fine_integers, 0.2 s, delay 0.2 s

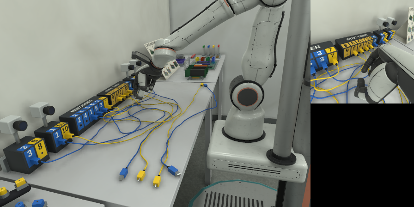R 545 -14 77, 33 21 -92, 56 -83 1, 8, tips 25 46 155, 25 88 157, 9 61 105, -14 57 94, -30 55 84. Base. Camera 86 891 429, 35 -87 -36, -94 -34 -8
54473,-1357,7723,-28430,-8826,-5870,768,2455,4574,15472,2506,8804,15654,885,6140,10503,-1387,5719,9409,-3009,5512,8445,0,0,0

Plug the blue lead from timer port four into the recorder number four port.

51065,8669,7466,-26635,-12381,-5620,765,2447,4581,15471,2544,8832,15667,874,6161,10537,-1393,5733,9421,-2972,5502,8436,-10,-1,2
